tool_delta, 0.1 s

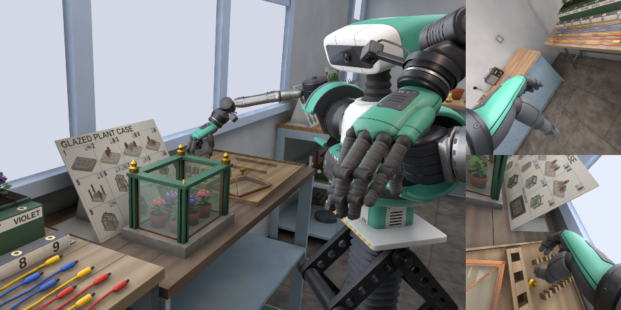R -99 437 1536, -1 100 0, -92 -1 -39, 35, tips 14 22 124, 23 72 125, 6 71 125, -10 41 66, -21 40 60. L 175 177 493, 0 100 -1, 82 0 58, 96, tips 15 12 123, 21 -106 124, 4 -106 125, -13 -107 122, -28 -104 102. Base. Camera 550, 1 26 96, 100 -5 0

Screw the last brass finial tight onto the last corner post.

R486489515501500479501t500500500i500500500m500500500r500500499l499500499 L500500500 B500500500
